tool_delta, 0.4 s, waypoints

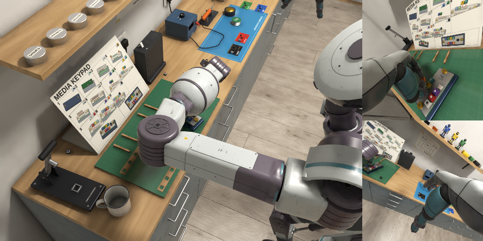R 486 692 1161, 0 100 0, -86 0 51, 119, tips 21 -14 152, 30 130 154, 6 130 155. L 9 1023 898, -8 100 -3, 91 9 40, 3, tips 24 -40 134, 27 -72 136, 9 -55 82. Camera 1097, 1 77 64, 100 -1 0

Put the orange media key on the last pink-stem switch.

R500500500500500500500t500500500i500500500 L534531504502495449497t501496498i500503498m500500500
